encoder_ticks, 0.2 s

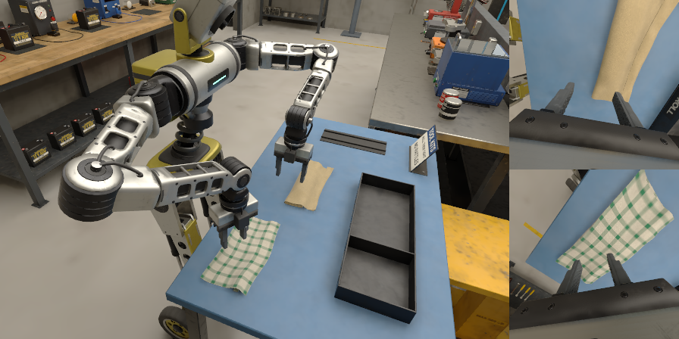R joints 95 72 -118 136 -106 73 -83, 290 -261 80, 0 0 -100, 52 85 0, 47. L joints 91 26 -110 117 82 -72 3, 334 59 80, 0 0 -100, 100 1 0, 71. Torso joints 476. Base. Camera 543 -762 719, -30 74 -60, 91 40 4
3127,2871,707,3590,840,2878,1099,47,3085,2340,800,3382,2979,1225,2082,71,476,0,0,2048

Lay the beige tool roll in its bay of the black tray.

3130,2836,713,3583,851,2879,1027,53,3103,2400,785,3387,2989,1235,2024,76,475,0,0,2048
